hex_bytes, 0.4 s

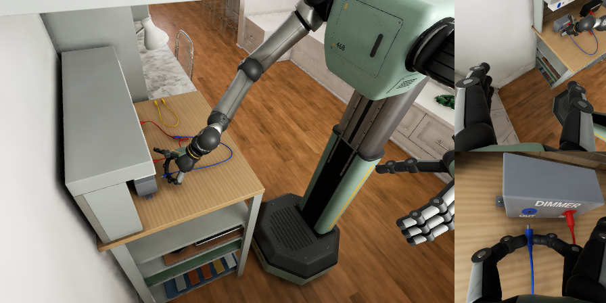R -189 753 607, -67 74 -8, -39 -26 88, 6, tips 0 -14 129, 23 104 128, 0 10 131, -23 103 129. L 321 369 266, -74 68 5, 18 13 97, 126, tips 0 76 145, 23 -74 147, 0 -74 147, -23 -74 147. Base. Camera 783, 3 71 70, 100 -5 0

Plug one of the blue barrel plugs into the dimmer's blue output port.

86D8178377EC7F4812FFF800800800800800800800800800800800800800800800800800800000800800800800800800800800800800800800800800800
